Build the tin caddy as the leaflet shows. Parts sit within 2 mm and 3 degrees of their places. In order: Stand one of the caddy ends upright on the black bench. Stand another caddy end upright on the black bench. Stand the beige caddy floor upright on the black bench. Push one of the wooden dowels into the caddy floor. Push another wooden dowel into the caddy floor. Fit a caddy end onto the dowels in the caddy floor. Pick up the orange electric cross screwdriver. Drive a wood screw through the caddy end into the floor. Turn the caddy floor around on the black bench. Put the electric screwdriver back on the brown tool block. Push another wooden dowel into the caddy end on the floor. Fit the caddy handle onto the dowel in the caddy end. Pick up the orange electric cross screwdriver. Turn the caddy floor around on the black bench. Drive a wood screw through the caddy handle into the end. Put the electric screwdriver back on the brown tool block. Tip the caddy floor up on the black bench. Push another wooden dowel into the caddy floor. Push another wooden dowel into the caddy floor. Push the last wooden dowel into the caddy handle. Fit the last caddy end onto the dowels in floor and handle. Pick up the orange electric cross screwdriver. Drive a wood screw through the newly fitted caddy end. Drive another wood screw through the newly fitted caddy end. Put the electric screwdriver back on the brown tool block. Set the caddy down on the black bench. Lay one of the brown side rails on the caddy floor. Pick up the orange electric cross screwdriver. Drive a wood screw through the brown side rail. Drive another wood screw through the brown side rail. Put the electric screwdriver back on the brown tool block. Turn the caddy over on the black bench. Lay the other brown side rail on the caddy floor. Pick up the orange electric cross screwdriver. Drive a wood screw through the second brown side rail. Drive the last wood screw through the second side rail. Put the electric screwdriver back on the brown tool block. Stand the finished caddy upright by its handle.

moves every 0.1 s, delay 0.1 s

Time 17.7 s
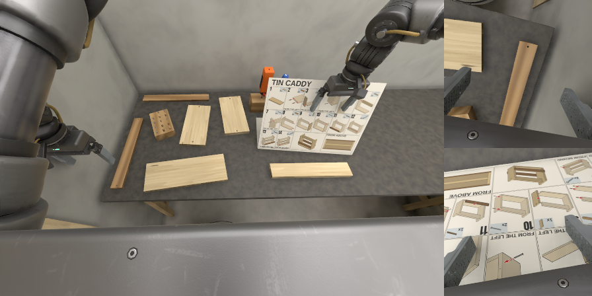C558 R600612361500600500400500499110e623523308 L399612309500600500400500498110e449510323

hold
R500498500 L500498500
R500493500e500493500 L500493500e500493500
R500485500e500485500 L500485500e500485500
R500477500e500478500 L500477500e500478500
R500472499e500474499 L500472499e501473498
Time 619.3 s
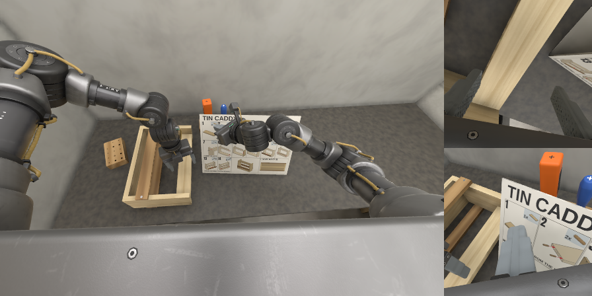C558 R493627354446557562576500565000e592612303 L457660331502600493597499523086e409553329

L496509522505514508500e519509504
L498504510e507507501
L499501503501502501500
hold
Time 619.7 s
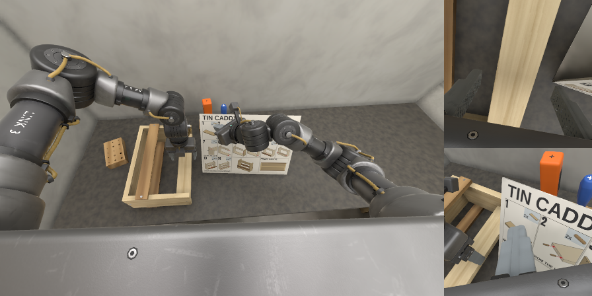C558 R493627354446557562576500566000e592612303 L456663339493600499600508506086e415555330

hold
hold
hold
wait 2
L500500500
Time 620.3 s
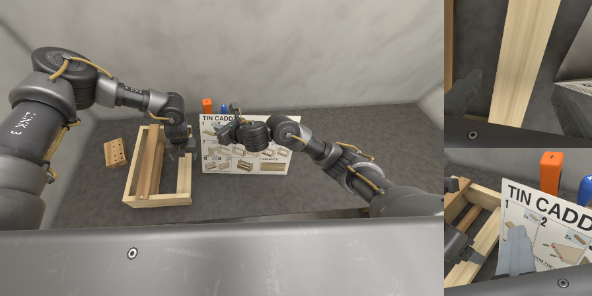C558 R493627354446557562576500566000e593612303 L456663339492600500600508506086e414555331

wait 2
L499510500
L498520501500499500500
L497528501
L497530501e498530495
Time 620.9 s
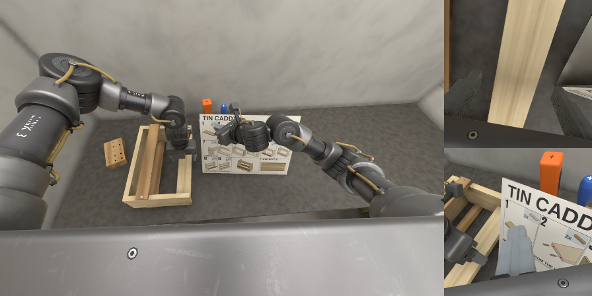C558 R493627354446557562576500565000e593612303 L455670339492600499599508507086e415561330

L497529500e497530494
L497525499
L498517500
L499512500500500500500
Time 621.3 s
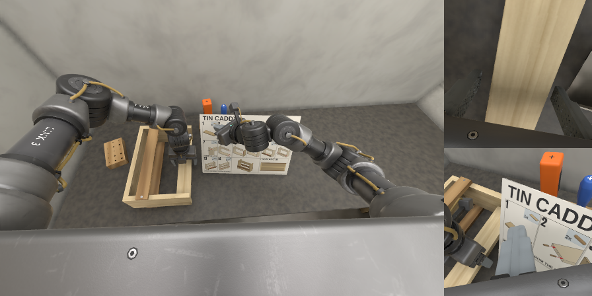C558 R493627354446557562576500566000e593612303 L454680339492600499599508507086e415570328

hold
hold
L500500500
L500500500500500500460
L500500500500500500460
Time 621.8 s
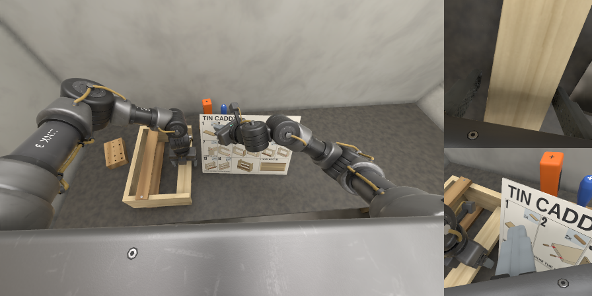C558 R493627354446557562576500566000e593612303 L454681339492600499599508507086e415571328

L500500500500500500460
L500500500500500500460
L499500500500500500460
L500500500500500500490
L500500500500500500490
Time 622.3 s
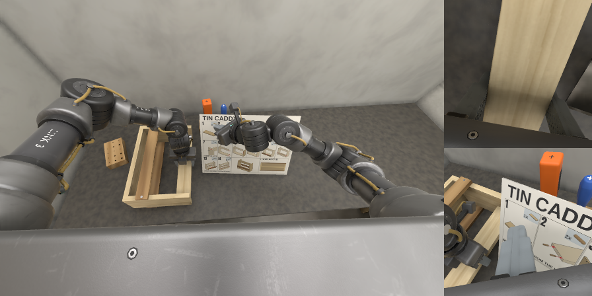C558 R493627354446557562576500566000e592612303 L454681339492600499600508506060e415571328

L500500500500500500490
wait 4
L500494500500500495500
L499486500501500490500
L498477500501500483500
L498469500501500479500
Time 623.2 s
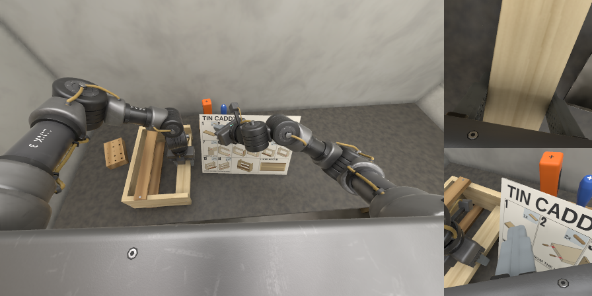C558 R493627354446557562576500566000e592612303 L454678339502600500600499506060e404569326

L497463500502499476500
L495460499502499475500
L489456499502499475500
L485456499502499475500e443487460
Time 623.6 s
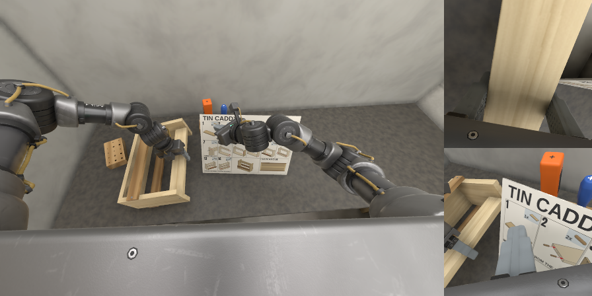C558 R493627354446557562576500566000e593612303 L451662339538593502592462505060e378563314

L480460499502499476500
L478464498502499477500
L476467498502499477500
L473470498501499477500
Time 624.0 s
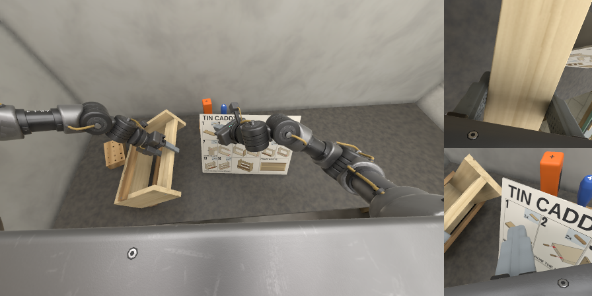C558 R493627354446557562576500566000e593612303 L444648338565576503576435504060e359561297

L470474498501499477500
L468477498501498477500
L466481497502498477500
L465485497502499477500
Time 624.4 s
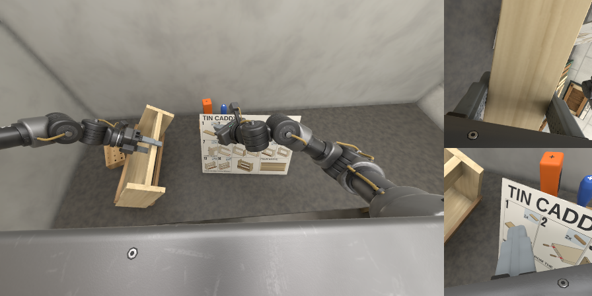C558 R493627354446557562576500566000e593612303 L432638338587550505550413503060e351564283

L465489497502500478500
L465493497502500478500
L466497497502499478500
L469500497501500481500
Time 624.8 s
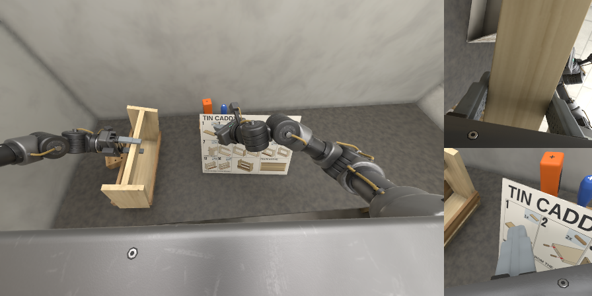C558 R493627354446557562576500566000e593612303 L417635337598517506517401501060e350576276

L478501497501500488500
L489501498500500493500
L498501499
hold
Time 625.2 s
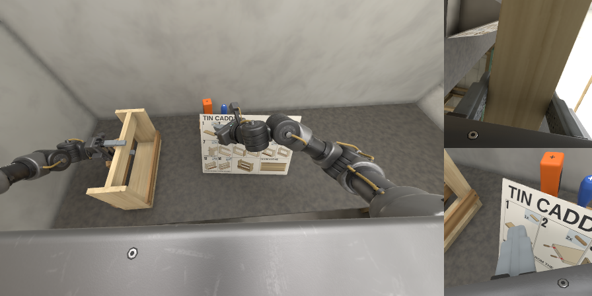C558 R493627354446557562576500566000e593612303 L408635336600499506499400500060e353585274

hold
hold
hold
L503501500500500501524
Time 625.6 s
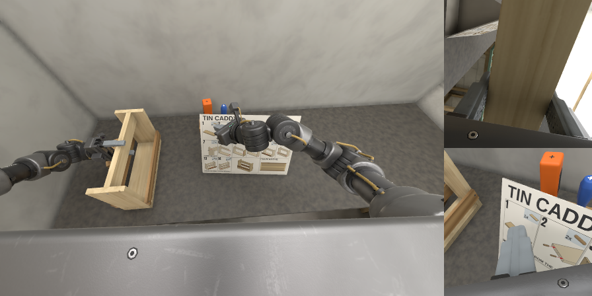C558 R493627354446557562576500566000e593612303 L408635336600499506499400500060e353585274

hold
L502501500
hold
hold
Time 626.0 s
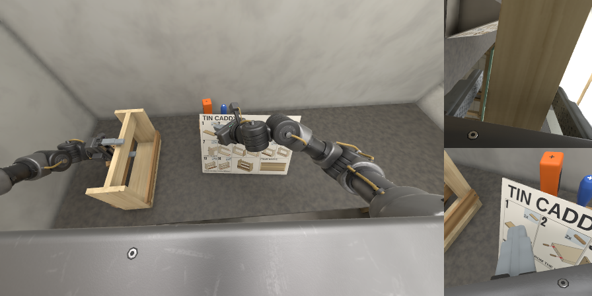C558 R493627354446557562576500566000e592612303 L408635336600500506500400500084e353585274

hold
hold
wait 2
L487500499
L472499498
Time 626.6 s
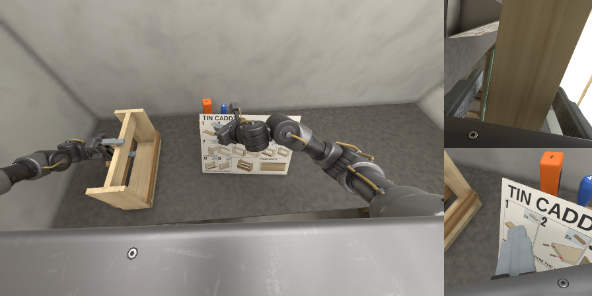C558 R493627354446557562576500566000e592612303 L408635336600500506500400500084e353585274

L459493497
L458484497
L474464499
L496446502
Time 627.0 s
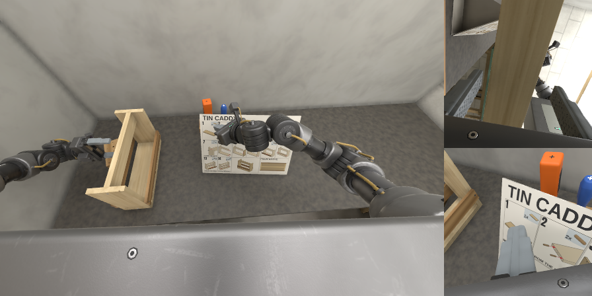C558 R493627354446557562576500566000e593612303 L393631336600500506500400500084e350581272

L512435505
L520435506
L530439510
L537444513
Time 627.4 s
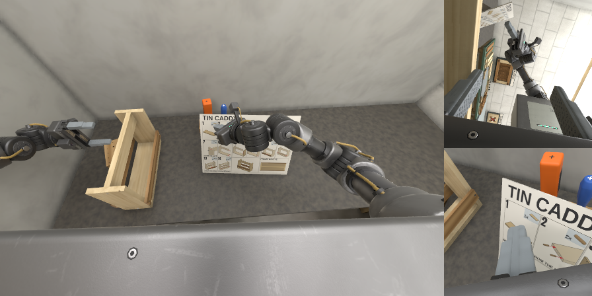C558 R493627354446557562576500566000e592612303 L398606338600500506500400500084e344566267

L543447516
L544451516
L538460513
L529471510
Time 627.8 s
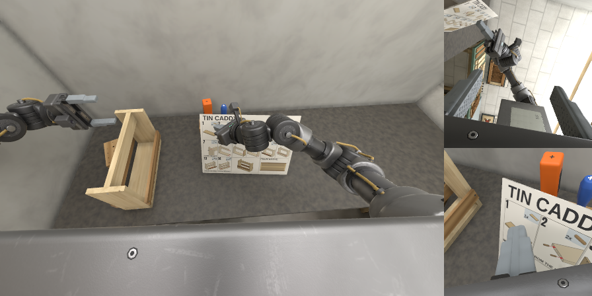C558 R493627354446557562576500566000e592612303 L415586343600500506500400500084e343561268

L515485506
L505495502
L500500500
hold
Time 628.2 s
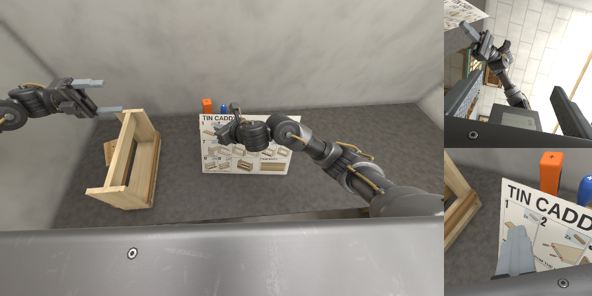C558 R493627354446557562576500566000e592612303 L421580345600500506500400500084e344561270

hold
R502497498500500500540
R503495497500500500540
R505492495500500500540
